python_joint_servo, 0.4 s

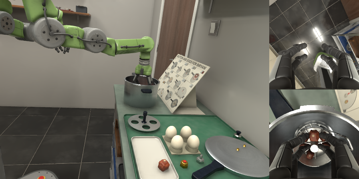R joints 7 10 62 22 152 105 -159, 618 -242 79, 13 7 -99, 48 -88 0, 25, tips 18 -20 147, 18 21 147, -18 18 147, -18 -18 146. L joints 33 -19 83 54 132 135 -153, 465 436 193, 19 7 -98, 33 -94 0, 40, tips 18 28 147, 18 -28 146, -18 -28 146, -18 28 146. Torso joints 783. Base. Camera -147 -869 409, 70 63 -33, 69 -72 10
right.servo_j([0.124, 0.173, 1.076, 0.389, 2.654, 1.831, -2.776])
right.gripper.move(0.025)
right.move_thumb(0.018, -0.020, 0.147)
right.move_index(0.018, 0.021, 0.147)
right.move_middle(-0.018, 0.018, 0.147)
right.move_ring(-0.018, -0.018, 0.146)
left.servo_j([0.584, -0.325, 1.441, 0.945, 2.311, 2.358, -2.676])
left.gripper.move(0.040)
left.move_thumb(0.018, 0.028, 0.147)
left.move_index(0.018, -0.028, 0.146)
left.move_middle(-0.018, -0.028, 0.146)
left.move_ring(-0.018, 0.028, 0.146)
torso.move(0.783)
base.move(0.000, 0.000, 0.000)

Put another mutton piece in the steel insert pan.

right.servo_j([0.124, 0.181, 1.013, 0.396, 2.684, 1.764, -2.748])
right.gripper.move(0.010)
right.move_thumb(0.018, -0.018, 0.146)
right.move_index(0.018, 0.017, 0.146)
right.move_middle(-0.018, 0.018, 0.146)
left.move_index(0.018, -0.028, 0.147)
left.move_middle(-0.018, -0.028, 0.147)
left.move_ring(-0.018, 0.028, 0.147)
